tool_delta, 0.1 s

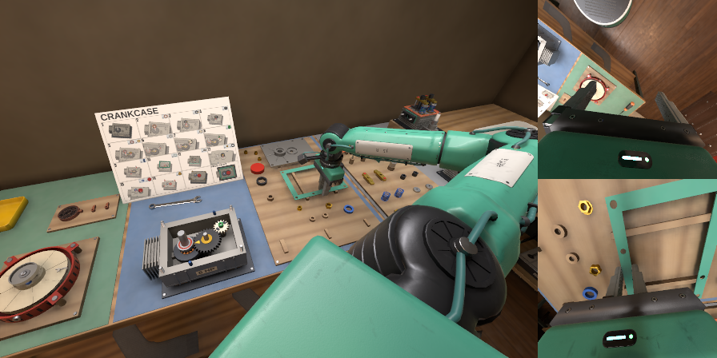R 190 575 575, 0 100 0, -30 -1 95, 17. L -518 169 -49, 0 100 0, -66 0 -75, 110. Base. Head -49 42. Camera 598, 0 68 74, 100 0 0

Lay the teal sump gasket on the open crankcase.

R506498476500500500495 L500500500500500500500 B500500500 E501500
